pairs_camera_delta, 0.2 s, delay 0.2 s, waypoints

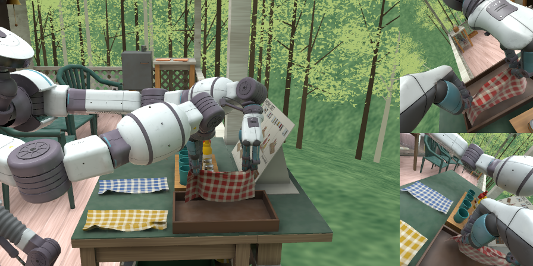R -16 112 1211, -2 94 33, -6 -33 94, 0, tips 18 46 154, 29 60 154, 6 63 155. L 158 107 1226, -1 94 33, -6 -33 94, 0, tips 22 -51 153, 32 -60 154, 6 -59 153. Base. Camera 633, 1 -95 -31

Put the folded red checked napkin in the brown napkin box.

R: position x=+0 y=+13 z=+0 rotation rx=-0.3 ry=+0.1 rz=+0.0 grip=+1 thumb thumb_x=+6 thumb_y=+34 thumb_z=-14 index index_x=-1 index_y=-20 index_z=-9 middle middle_x=+1 middle_y=-11 middle_z=-6 | L: position x=+0 y=+13 z=+3 rotation rx=-0.1 ry=+0.0 rz=-0.1 thumb thumb_x=+4 thumb_y=-26 thumb_z=-12 index index_x=-4 index_y=+19 index_z=-9 middle middle_x=+1 middle_y=+7 middle_z=-4 | base forward=+1 left=+0 turn_left=+0.0
